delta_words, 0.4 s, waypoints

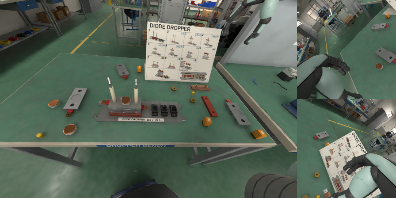R 261 74 323, 0 100 -1, -48 1 87, 53, tips 13 6 104, 20 72 105, 5 72 106. L -449 74 109, 0 100 0, 9 0 -100, 53, tips 13 -7 104, 20 -72 105, 6 -72 105. Base. Camera 395, 7 76 65, 100 -9 0

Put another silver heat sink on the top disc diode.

R right 2 up 1 near 3 tipaway 0 close 1t500500500i500499500m500500500 L right 2 up 2 near 2 tipaway 0 open 1t501500500i500500500m500499500 B511506484
